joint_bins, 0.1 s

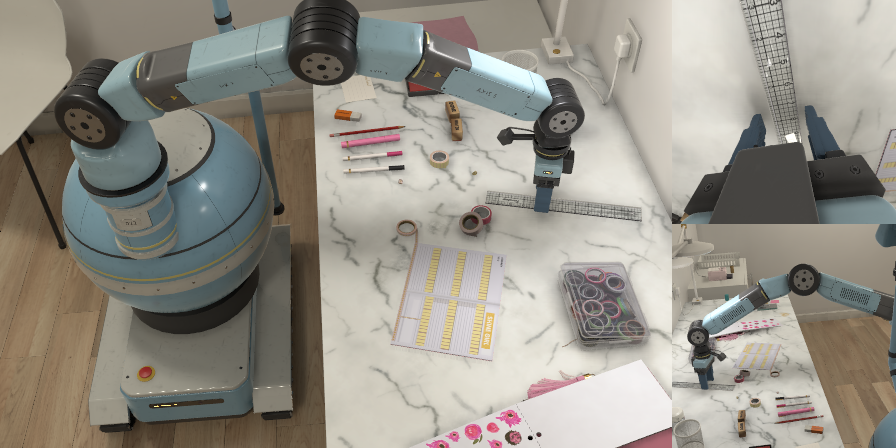R joints -73 65 18 57 -19 61 17, 291 858 23, 0 0 -100, 96 -28 0, 54. Camera 1386 479 1146, -69 -3 -73, 4 100 -8

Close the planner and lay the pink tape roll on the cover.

130 120 128 139 129 126 128 146
